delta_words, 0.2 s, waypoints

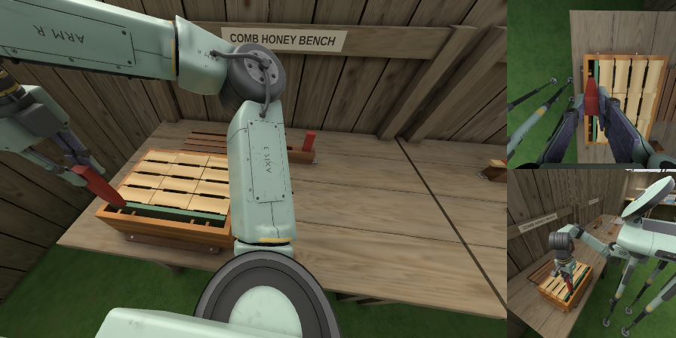R -332 249 211, 0 100 1, 14 -1 99, 19. Base. Head 8 49. Camera 519, 0 75 66, 100 0 0

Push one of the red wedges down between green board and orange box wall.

R down 9 tipnear 1 close 10 B500500500 E498500
